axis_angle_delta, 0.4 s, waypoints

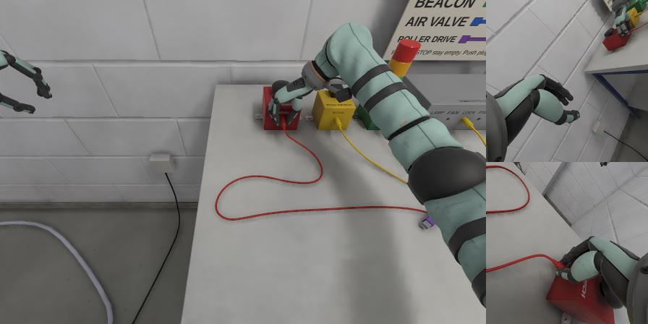R 663 -101 45, 4 0 -100, 7 100 0, 7, tips 14 30 104, 18 49 106, 5 50 106. L 540 354 188, 27 -13 -95, -86 42 -30, 21, tips 12 -23 105, 18 -56 106, 3 -56 105. Base. Head 0 34. Camera 208 2 409, 66 0 -75, 0 -100 0

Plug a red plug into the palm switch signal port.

right position: 0.1 0.1 -0.1; rotation: -0.07 0.14 -0.99 0.6; gripper: 1.3; thumb: 0.0 -0.3 0.0; index: 0.0 0.3 0.0; middle: 0.1 0.3 0.0
left position: 0.2 0.0 -0.1; rotation: 0.28 0.96 0.01 0.1; gripper: 2.1; thumb: 0.0 0.0 0.0
base: 0.0 0.0 0.0
head: 0.0 -0.1
